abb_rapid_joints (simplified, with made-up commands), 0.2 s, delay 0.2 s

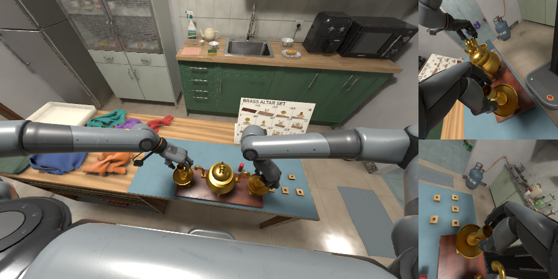R joints 70 58 -93 124 90 -100 -150, 376 -195 207, -1 1 -100, -62 -78 0, 41, tips 17 18 123, 26 75 124, 6 76 125, -13 40 66. L joints 59 87 -88 133 100 -32 -45, 384 170 204, -1 1 -100, -4 100 1, 42, tips 17 -18 123, 26 -76 125, 6 -76 124, -13 -40 67. Torso joints 807. Base. Camera 123 9 774, 60 7 -80, 11 -99 0
T_ROB_R: MoveAbsJ [70.3,57.9,-92.7,124.2,90.3,-100.0,-149.6], v10, fine, tool0;
T_ROB_R: g_MoveTo 41.3;
T_ROB_R: Set_thumb [17.0,18.0,123.5];
T_ROB_R: Set_index [26.1,75.3,124.4];
T_ROB_R: Set_middle [5.6,76.3,125.1];
T_ROB_R: Set_ring [-13.1,40.5,66.3];
T_ROB_L: MoveAbsJ [58.6,86.6,-87.7,132.6,100.0,-32.2,-45.2], v10, fine, tool0;
T_ROB_L: g_MoveTo 41.8;
T_ROB_L: Set_thumb [17.2,-17.5,123.3];
T_ROB_L: Set_index [26.1,-75.5,125.0];
T_ROB_L: Set_middle [5.6,-76.2,124.2];
T_ROB_L: Set_ring [-13.1,-40.4,66.9];
Set_torso [806.8];
Set_base [0.0,0.0,0.0];

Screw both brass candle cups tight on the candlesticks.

T_ROB_R: MoveAbsJ [71.5,57.4,-96.5,128.6,81.1,-101.8,-159.3], v100, fine, tool0;
T_ROB_R: g_MoveTo 41.6;
T_ROB_R: Set_thumb [16.3,18.1,123.5];
T_ROB_R: Set_index [26.5,75.4,124.4];
T_ROB_R: Set_middle [5.6,77.0,125.0];
T_ROB_R: Set_ring [-13.2,40.4,66.4];
T_ROB_L: MoveAbsJ [53.4,90.3,-90.6,138.2,68.7,-22.6,-8.8], v150, fine, tool0;
T_ROB_L: g_MoveTo 41.9;
T_ROB_L: Set_thumb [17.1,-17.6,123.2];
T_ROB_L: Set_index [26.5,-75.5,125.0];
T_ROB_L: Set_middle [5.6,-76.3,124.2];
T_ROB_L: Set_ring [-13.2,-40.4,67.0];
